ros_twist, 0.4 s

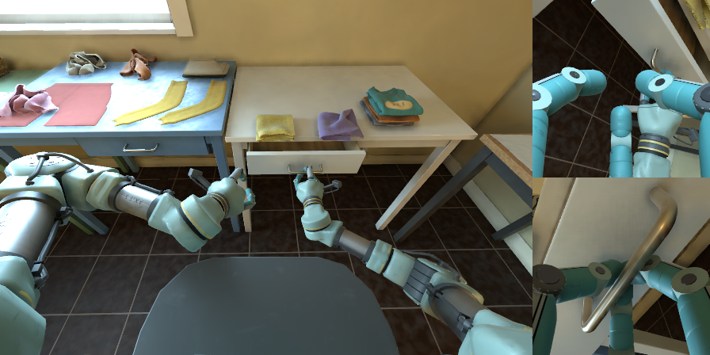R 640 -147 716, 99 0 -11, -11 0 -99, 0, tips 0 -6 142, 4 4 143, -5 3 143. L 473 66 833, 79 -24 -57, 55 -16 82, 27, tips 0 21 146, 19 -11 146, -19 -11 147. Base. Head 0 49. Camera 106 0 1293, 66 0 -76, 0 -100 0

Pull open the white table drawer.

right_twist: {linear: {x: -0.086, y: 0.001, z: -0.002}, angular: {x: 0.00, y: 0.00, z: 0.00}}
right_gripper: {position: 0.028}
right_thumb: {thumb_x: 0.000, thumb_y: 0.000, thumb_z: 0.000}
right_index: {index_x: 0.000, index_y: 0.000, index_z: 0.000}
right_middle: {middle_x: 0.000, middle_y: 0.000, middle_z: 0.000}
left_twist: {linear: {x: 0.000, y: 0.000, z: 0.000}, angular: {x: 0.00, y: 0.00, z: 0.00}}
left_gripper: {position: 0.027}
left_thumb: {thumb_x: 0.000, thumb_y: 0.000, thumb_z: 0.000}
left_index: {index_x: 0.000, index_y: 0.000, index_z: 0.000}
left_middle: {middle_x: 0.000, middle_y: 0.000, middle_z: 0.000}
cmd_vel: {linear: {x: 0.000, y: 0.000}, angular: {z: 0.000}}
head: {pan: 0.00, tilt: 0.00}
